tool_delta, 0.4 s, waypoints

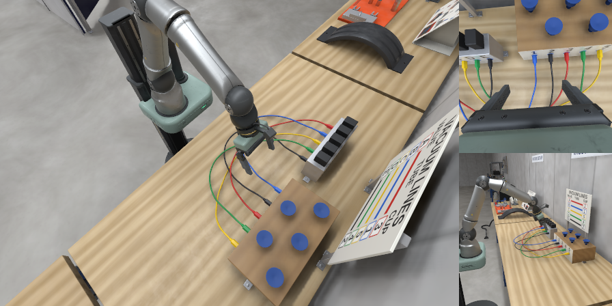R 65 634 349, 29 92 -26, -66 0 -75, 110. Base. Camera 822, -5 86 51, 100 6 0

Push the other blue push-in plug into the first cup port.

R499500495500499500501 B500501500
